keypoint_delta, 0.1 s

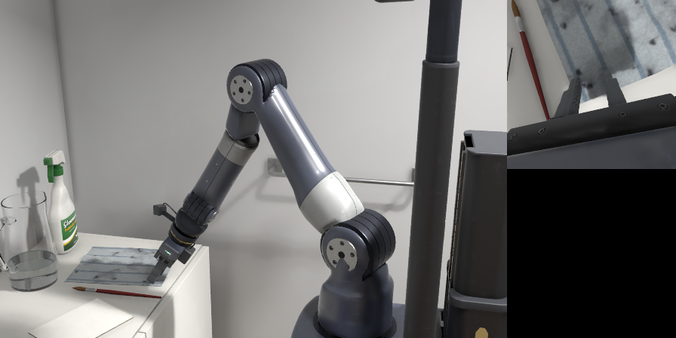R -243 738 1408, -53 84 14, 26 0 97, 34. Camera 1554, 0 32 95, 100 1 0

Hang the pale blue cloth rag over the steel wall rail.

R500506500501502494503502503
